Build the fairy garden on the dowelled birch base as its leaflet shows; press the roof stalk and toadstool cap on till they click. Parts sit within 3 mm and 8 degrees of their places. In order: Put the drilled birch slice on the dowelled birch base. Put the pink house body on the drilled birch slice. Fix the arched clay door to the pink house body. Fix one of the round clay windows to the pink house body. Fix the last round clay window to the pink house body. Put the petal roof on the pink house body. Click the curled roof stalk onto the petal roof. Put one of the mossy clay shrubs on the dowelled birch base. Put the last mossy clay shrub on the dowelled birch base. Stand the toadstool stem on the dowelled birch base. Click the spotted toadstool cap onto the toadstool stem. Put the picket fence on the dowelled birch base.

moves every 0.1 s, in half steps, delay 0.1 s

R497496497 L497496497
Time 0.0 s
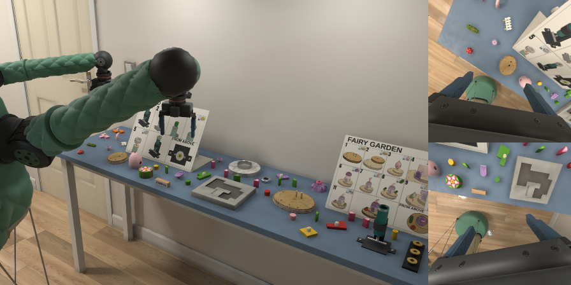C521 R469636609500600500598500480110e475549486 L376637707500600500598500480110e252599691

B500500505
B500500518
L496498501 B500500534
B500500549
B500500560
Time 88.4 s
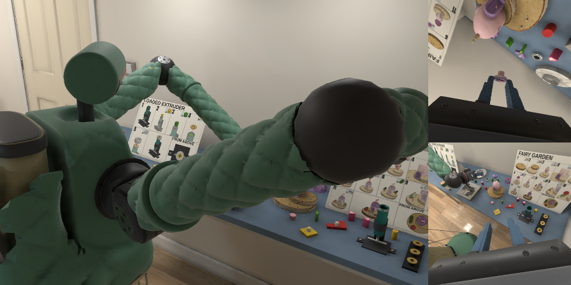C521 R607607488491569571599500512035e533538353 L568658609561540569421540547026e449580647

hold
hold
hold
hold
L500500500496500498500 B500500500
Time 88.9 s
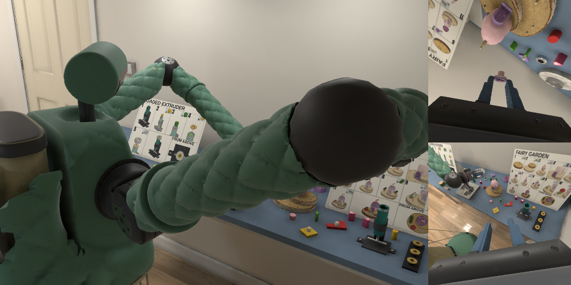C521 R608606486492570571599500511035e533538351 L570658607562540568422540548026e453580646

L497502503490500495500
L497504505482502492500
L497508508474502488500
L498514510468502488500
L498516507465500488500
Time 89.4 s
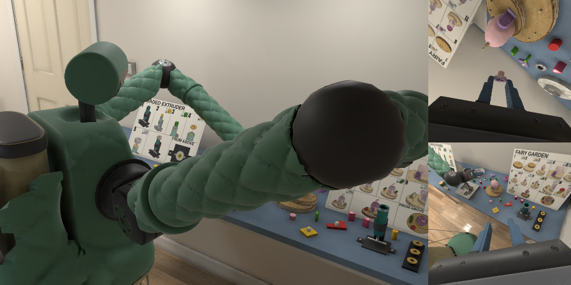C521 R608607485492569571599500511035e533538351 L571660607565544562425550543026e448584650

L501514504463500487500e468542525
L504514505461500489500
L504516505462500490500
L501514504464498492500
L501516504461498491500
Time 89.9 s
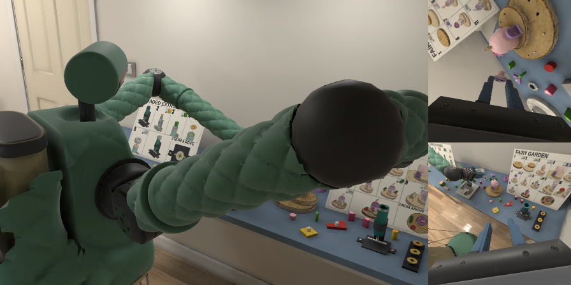C521 R609607485492569572599500511035e533538351 L572665609570555546431569522026e438595657

L501516504461498491500
L503516503462496493500
L504514502462496496500e485530507
L504514502462496499500
L504514502462496499500
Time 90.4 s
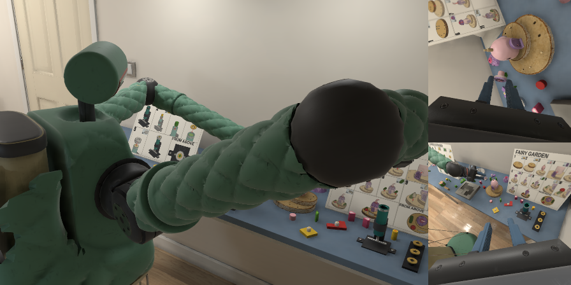C521 R608607485492570571599500511035e533538351 L573670610572564527435576494026e430605661

L501516502462496499500
L501514502463494500500
L503514503462494501500
L504514502460494503500
L503514500461494504500
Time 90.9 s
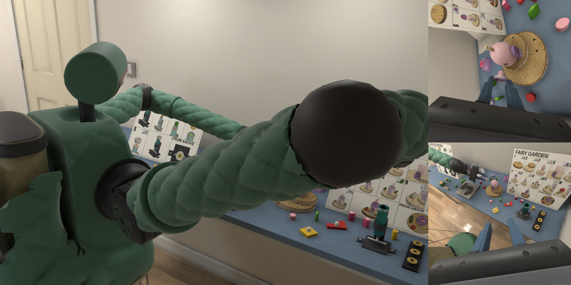C521 R608607485492570571599500511035e533538351 L575674610571570507437569464026e424612663

L501514502463494506500
L501512502464494507500
L501514502463494509500e504514499
L501514502464492510500
L501512502464492510500
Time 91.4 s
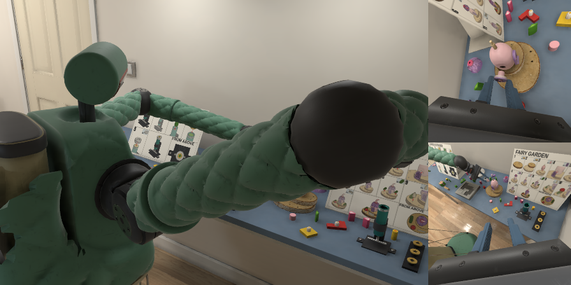C521 R608607485492570571599500511035e533539351 L576679610568572486436548440026e422617663

L502512499464494513500
L500514500464494513500
L502512496466494513500
L502512496468494515500
L502510493472494514500
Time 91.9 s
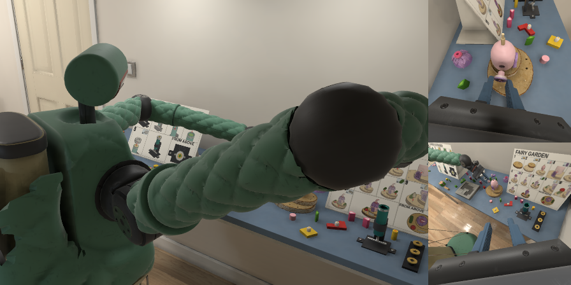C521 R608607485492570571599500511035e533539351 L577683610561572466437518424026e423625663

L502508493479496510500
L503506492487498506500e519514491
L505508490e523510490
L503504495e518510493
Le512510495
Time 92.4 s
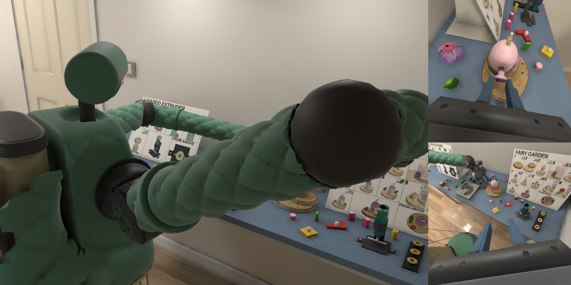C521 R609607485492569571599500511035e533538351 L579686609556570456439500421026e425629662

L498496501500498500500
hold
hold
L497496500
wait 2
L502496499
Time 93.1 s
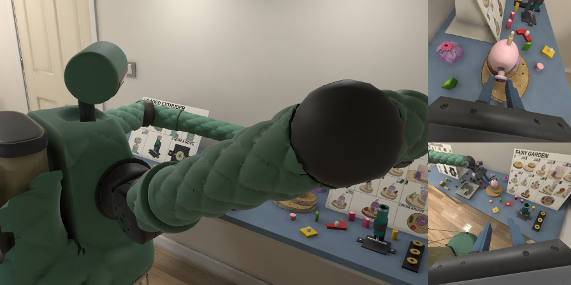C521 R609607485492570571599500511035e533538351 L579687608557570457440500420026e426629661

L507496496500502500500
L509496495
L508496493
L508496493
L508496493
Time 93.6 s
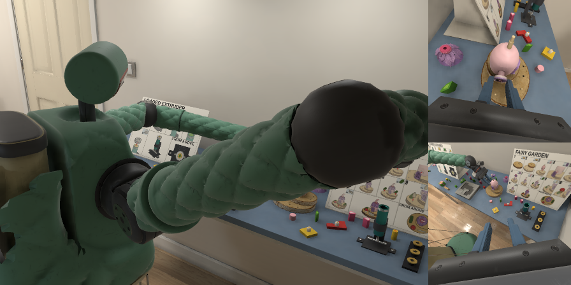C521 R609607485492570571599500511035e533538351 L581686607556570456439499421026e428630661

L506496492
L506498492
L506498495
L505498496
hold
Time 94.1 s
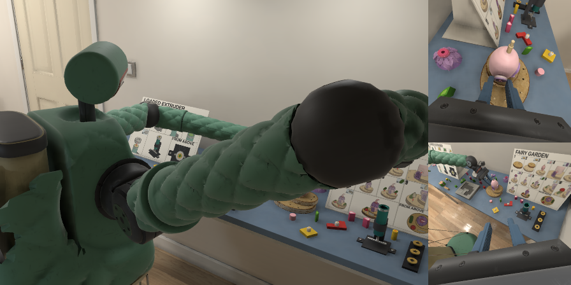C521 R609607485492570571599500511035e533538351 L584686605556570456439499421026e431630660

L499498498
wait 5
L502496499
hold
L500498497
L500498497
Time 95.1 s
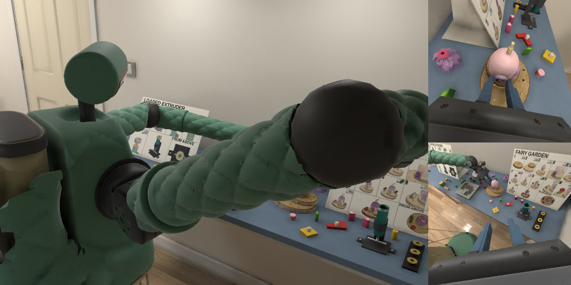C521 R609607485492570571599500511035e533538351 L584686605556570456439499421026e431630659

hold
hold
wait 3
L499498498500500500509
hold
hold
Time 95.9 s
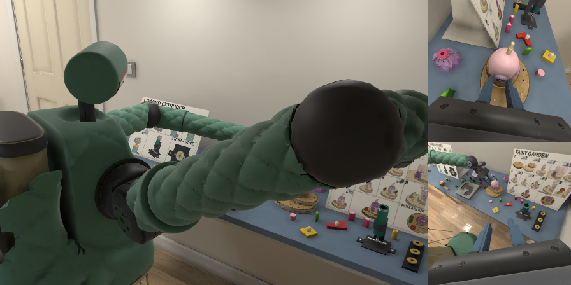C521 R608607485492570571599500511035e533538351 L585686605556570456439499421030e432630659

hold
hold
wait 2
L491488505
L485478510500498500500
L476464515501494504500
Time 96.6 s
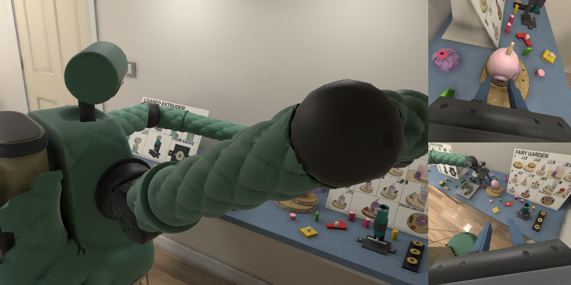C521 R609607485492570571599500511035e533538351 L584686605556570456439499421035e431630660

L473450521502488509540
L478436527502480514540e501438504
Re516504510 L492432533503476519540e513428500
L515448554504472520540e533442490
L536476569504470520523e552462481
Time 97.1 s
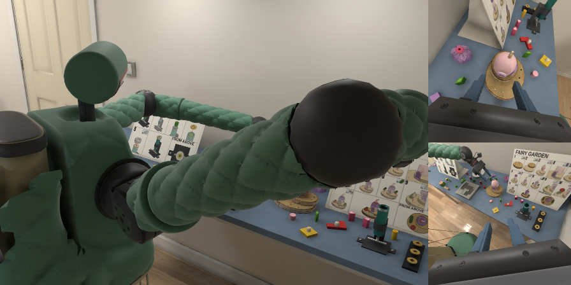C521 R608607485492570571599500511035e533538351 L580673611554576465450495413069e428616662

L553496571504470517500e567472474
L561504564506470516500
L569512546506470516500
L576518527507468515500
L579526506509468513500e611492439
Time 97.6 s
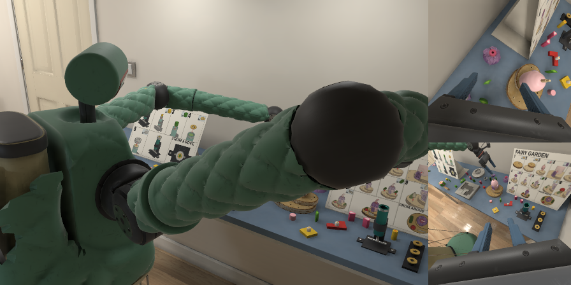C521 R609607485492570571599500511035e533539351 L595672628548586482477492403092e443608656

L580526495509468513500e611492430
L575528488509468511500e609500427
L569530488508470509500e602512425
L550532491507476508500e581518435
L529530494505482503500
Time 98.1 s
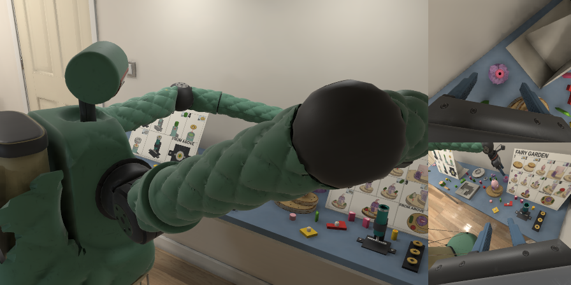C521 R609607485492570571599500511035e533538351 L615680628539592500507498400092e469605640

L511524498504490502500
L502518499
hold
L497502500
hold
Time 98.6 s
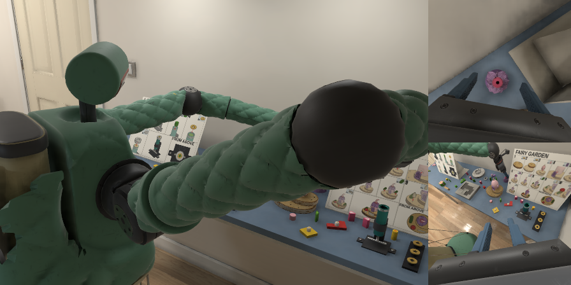C521 R608607485492570571599500511035e533538351 L620686628537593506515500401092e475607635

hold
hold
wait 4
L496496501
hold
hold
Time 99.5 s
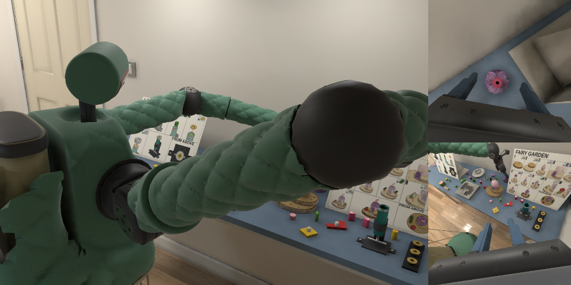C521 R609607485492570571599500511035e533538351 L620686628537593506515500401092e475607635

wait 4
L497506500
L498514501499500498500
L497520503
L496520501
L497522500
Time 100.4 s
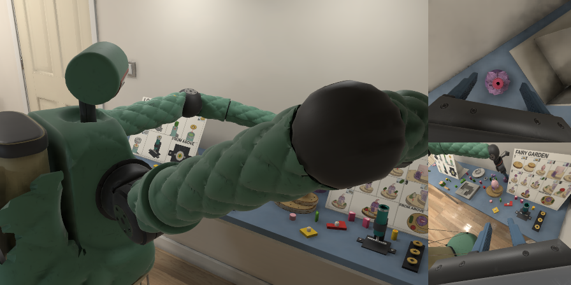C521 R609607485492570571599500511035e533538351 L620689628537593505515500401092e475610635

L497520500e518520484
L497520500
L497520500
L496524498
L497518500
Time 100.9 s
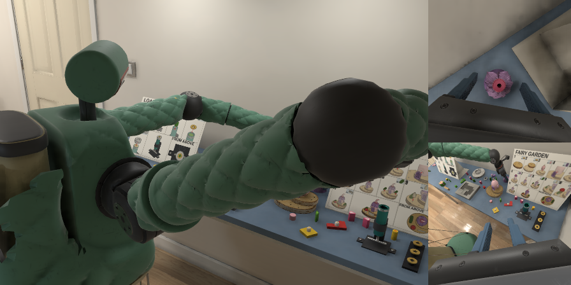C521 R608607485492569571599500511035e533538351 L620696628537593505515500401092e476613635

L497514500
L497512500
L497506500
hold
hold
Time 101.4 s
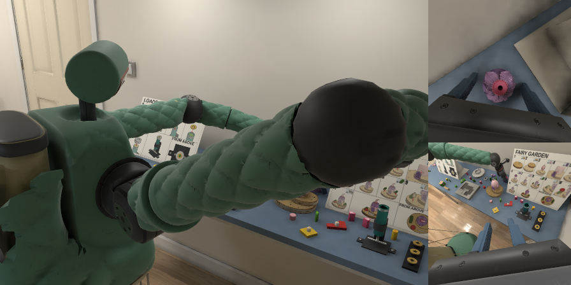C521 R609607485492570571599500511035e533538351 L620701628537593506515500401092e476616634

L497496500500500500497
hold
hold
L497496500500500500497
hold
L497496500500500500497
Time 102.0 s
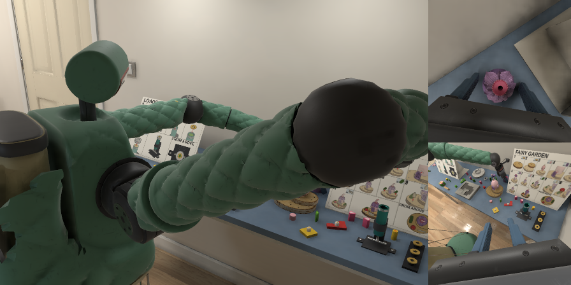C521 R609607485492570571599500511035e533538351 L620701628537593506515500401086e476616634

hold
L497496500500500500497
hold
L497496500502500499497
hold
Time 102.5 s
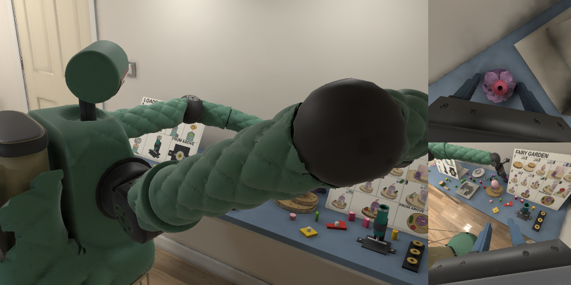C521 R609607485492570571599500511035e533538351 L620701628537593505515500401080e476616634

L497496500499500498497
hold
L496498501500500500497
hold
L497498500500500500497
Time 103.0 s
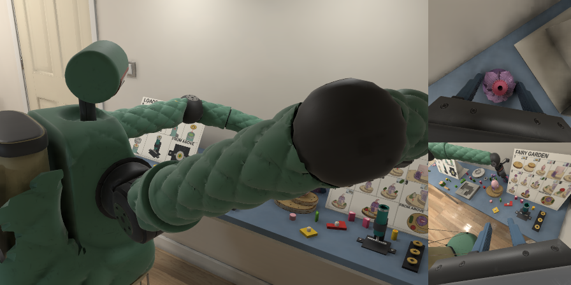C521 R608607485492570571599500511035e533538351 L620701628537593506515500401074e476616634

hold
L497498500500500500497
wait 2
L497486500
L497472500
Re516506510 L495452497500498500500e509482492
L490432495500492500500e508468493
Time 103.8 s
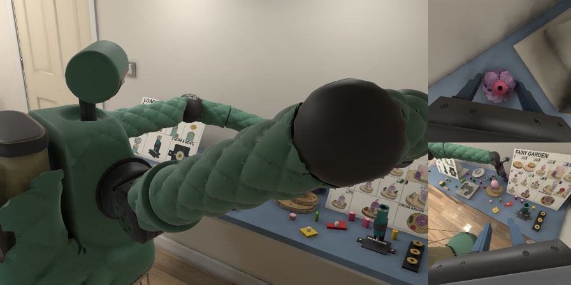C521 R609607485492570571599500511035e533538351 L620697628537593506515500401074e476615634

L482414489500486500500e500454497
L474406485498480501500e494448500
L470402481498478501500e496446498
L466404476498476501500e495442497
L458412467498476501500e492442497
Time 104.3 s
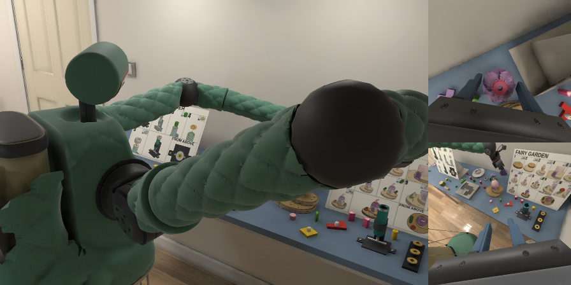C521 R608607485492570571599500511035e532538351 L614675624536593511530500405074e472599637

L451420458500476500500
L440444446500476500500
L434466436500478500500e489462499
L433484431500478500500e493466495
L441494438500480500500e501476492
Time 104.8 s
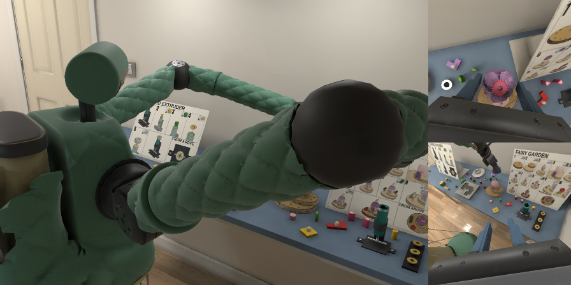C521 R608607485492569571599500511035e533538351 L600660610533593519550500414074e465582639

L457506450498482501500
L477514467498488501500
L490520485500494500500
L495518494
L496508501
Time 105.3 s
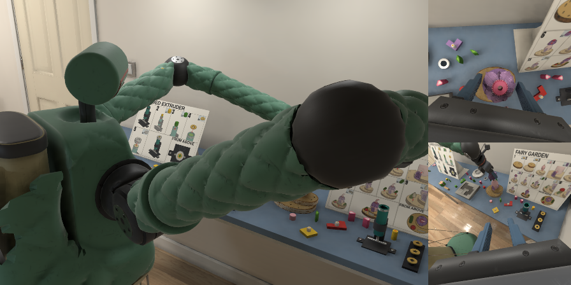C521 R609607485492570571599500511035e533538351 L593664600530593523560500420074e464578638

hold
hold
hold
hold
hold
hold
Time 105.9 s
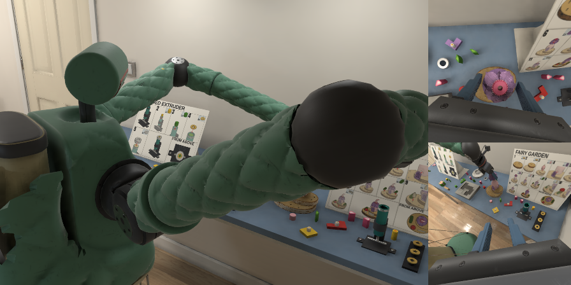C521 R609607485492570571599500511035e533538351 L593664600530593522560500420074e464579638

L497502500
L498510501501498502500
L498516501
L497516500
L497516500
L497516500e515514493
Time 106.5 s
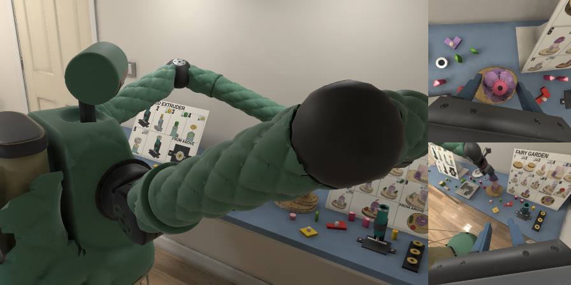C521 R609607485492570571599500511035e533538351 L593668601529593523561501421074e465580638

L497516500
L496514498
L496516498
L497516500
L498516501
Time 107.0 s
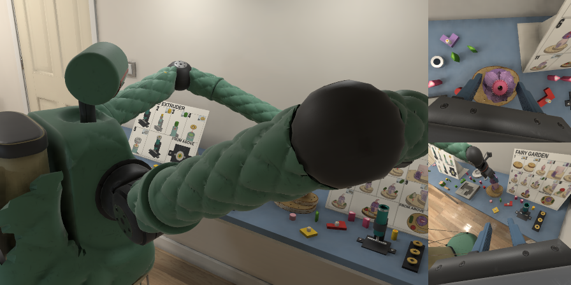C521 R608607485492570571599500511035e533538351 L593673600529593523561501421074e466583637

L496516501
L497514500
L497512500
hold
hold
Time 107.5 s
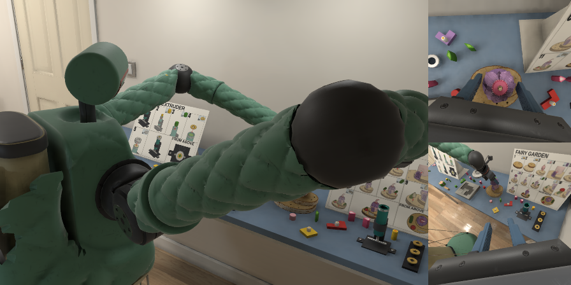C521 R609607485492570571599500511035e533538351 L593678601529593523561501421074e467586638

hold
hold
hold
L497498500500500500510
hold
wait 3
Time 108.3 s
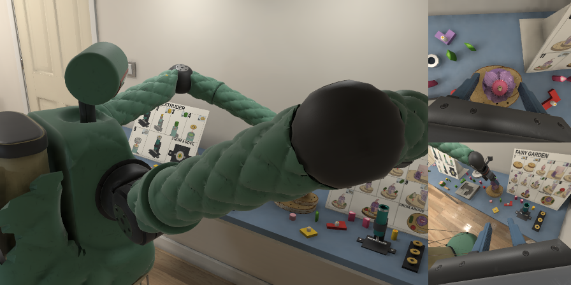C521 R609607485492570571599500511035e533538351 L593678601529593523561501421084e467586638

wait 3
L495486497
L489472494e503490495
L481450490e495474497
L469436492498500501497e484470503
L444438509497498500500e460474521
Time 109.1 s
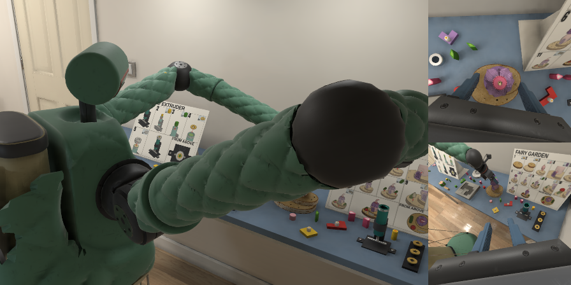C521 R609607485492570571599500511035e533538351 L590671599529593523561501421084e464579638

L417452529496494501500e435478538
L402464542494494502497e426486543
L400472547495494504500e419490544
L400474549495494504497e413492543
L400478549495494504500e413498540
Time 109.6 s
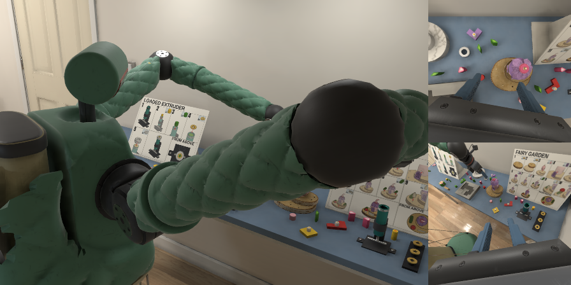C521 R608607485492570571599500511035e533538351 L571661606527594521564499423078e446574648

L401480554497494503497e409502539
L402486558497494503500e405504537
L403488562494494502497e408508532
L405488564494494502500e404512530
L408492561495494504497e410516525
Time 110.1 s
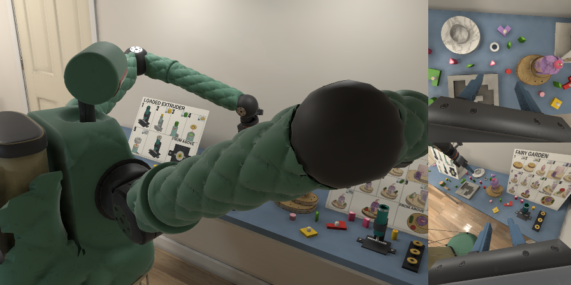C521 R608607485492569572599500511035e533538351 L545656620525595519568497427069e418573658

L408494561495494504500e409518520
L407492564497494503497e408518516
L410492564497494503500e408520513
L409494566497494503497e406524510
L409494566497494503500e407526506
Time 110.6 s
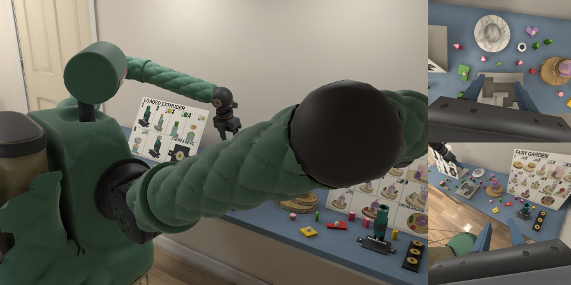C521 R608607485492569572599500511035e533539351 L520655637522596517572496431063e389577663

L409496566495494504497e409526502
L407496567495494504500e409528499
L410496567497494503497e412534496
L413496567497494503500e417532492
L412498566497494503497e419530488
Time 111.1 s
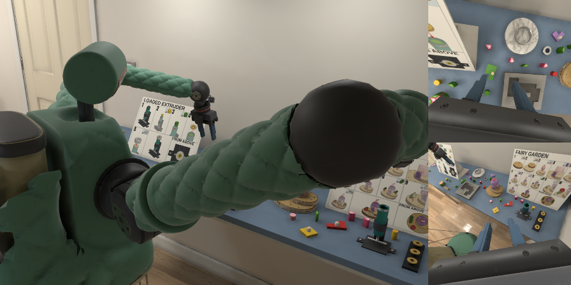C521 R608607485492569572599500511035e533539351 L496654654519597514576495435054e361584662

L408496568497494503500e422534486
L412496566495494504497e429532485
L413498567495494504500e433534484
L413498567498494504497e437536483
L411498569498494504500e438534480
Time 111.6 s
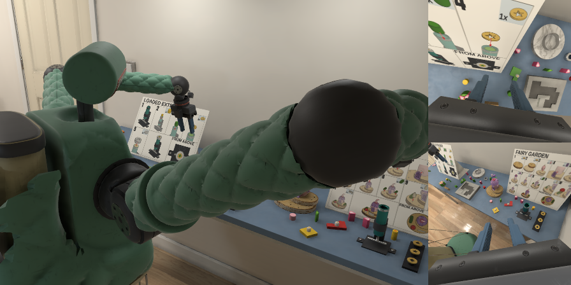C521 R608607485492570571599500511035e534539351 L473654672516598511579495439048e338594657

L413498567497496503497e445530479
L411498569497494503500e444532477
L413498567497494503497e453530480
L413498567498494504500e459526480
L413498567498494504497
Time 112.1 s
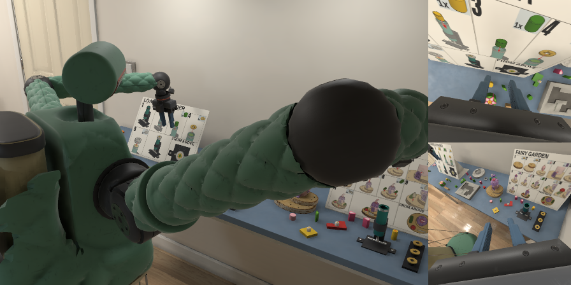C521 R608606485492570571599500511035e534539351 L449654690513599509582495443039e321604650

L413498567498494504500
L411500569497494503497
L416500568497494503500
L414502569498494504500
L414502569498494504500
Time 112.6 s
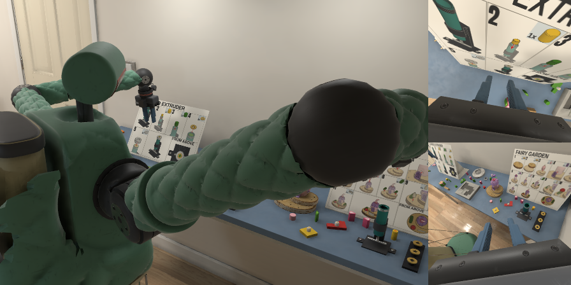C521 R608606486492570571599500511035e534539351 L426655709510599506585495448033e310612644

L414504569498494504500
L416504568498494504500
L417504569498494504497
L415506570498494504500
L420508569498494504500
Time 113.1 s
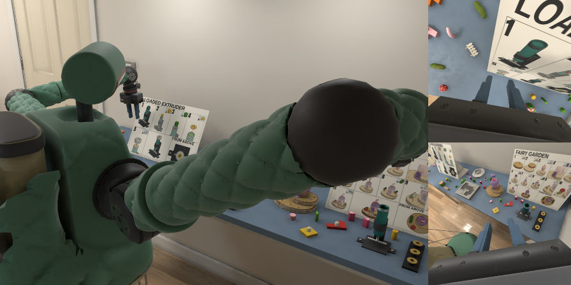C521 R608606486492570571599500511035e534539351 L400657729506600504588496453033e305615641

L420512569498494504500
L421516571498494504500
L424522574500494503500
L437536571500494503500
L451550569498494504500e543478526
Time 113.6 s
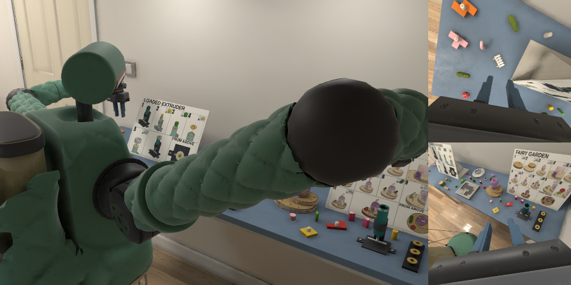C521 R608606486492570571599500511035e534539351 L381662747504600502590497457030e307614642

Re509496508 L466566564498494504500e553472534
L480572557501494504500
L488566542501494504500
L495556525
L499540511
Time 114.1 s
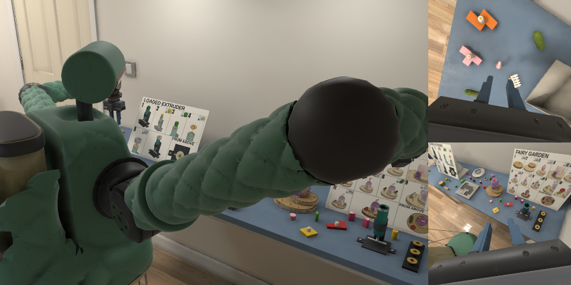C521 R608607486492570571599500511035e534538351 L372679763501600499593499462030e318610649

L498524501
hold
hold
hold
hold
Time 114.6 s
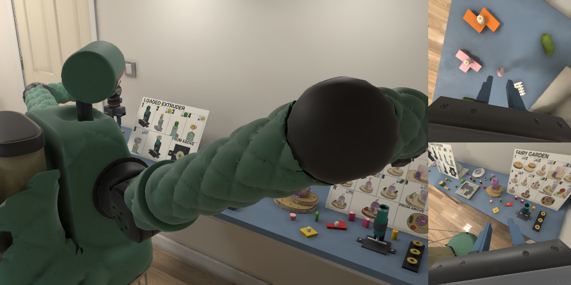C521 R608606486492570571599500511035e534538351 L371686765500600500593500463030e320610651

hold
L500496497
L502496496
L503496495
hold
L502494496
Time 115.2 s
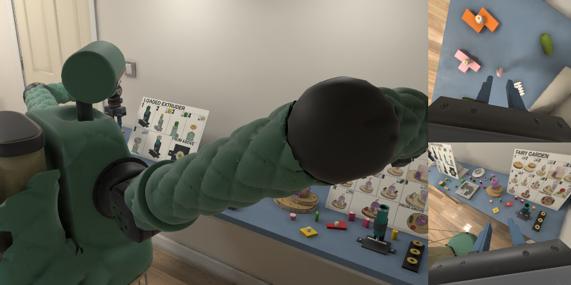C521 R608606486492570571599500511035e534538351 L372686764500600500593500463030e320610651

hold
hold
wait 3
L497506497
L496514498
L499520498
